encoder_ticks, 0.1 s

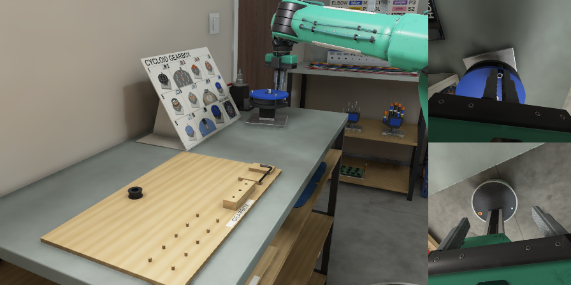R joints 143 42 -100 125 -44 89 -100, 347 -140 377, 0 1 -100, 0 -100 -1, 110. L joints 97 -8 -103 54 -76 83 150, 666 -135 124, 0 0 -100, -100 1 0, 9. Torso joints 616. Base. Camera -23 1126 403, 59 -74 -33, -78 -62 0
3671,2523,911,3470,1552,3066,907,110,3157,1959,878,2663,1183,2991,3751,9,616,0,0,2048

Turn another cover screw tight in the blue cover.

3671,2523,911,3470,1553,3066,907,110,3149,1962,895,2666,1163,3000,3422,0,616,0,0,2048
